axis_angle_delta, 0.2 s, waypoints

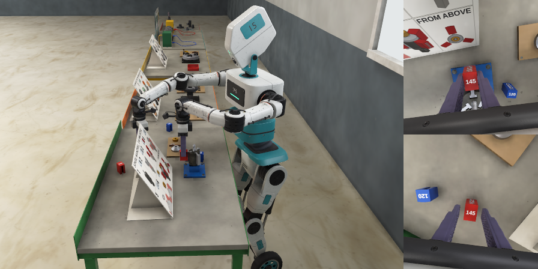R 631 -147 58, 0 0 -100, -10 100 0, 48. L 473 97 112, 0 0 -100, -34 -94 0, 28. Base. Camera 1010 1657 989, -34 -84 -43, -93 38 0

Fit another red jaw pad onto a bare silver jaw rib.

right position: 0.0 0.0 -1.9; rotation: 0.51 -0.86 -0.03 0.5
left position: 0.0 0.0 -0.1; gripper: 0.0
base: 0.0 0.0 0.0
